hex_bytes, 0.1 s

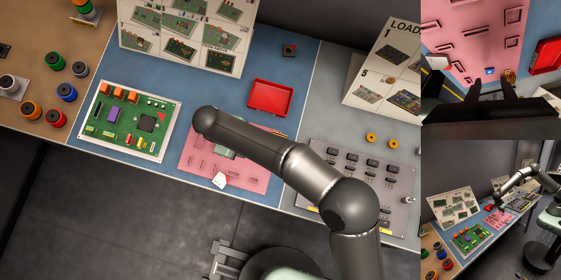R 103 978 229, 47 88 -7, 37 -13 92, 43. Base. Camera 1048, 0 97 25, 100 0 0

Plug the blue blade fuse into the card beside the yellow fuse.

7E380E8678A07597E59B9800800800
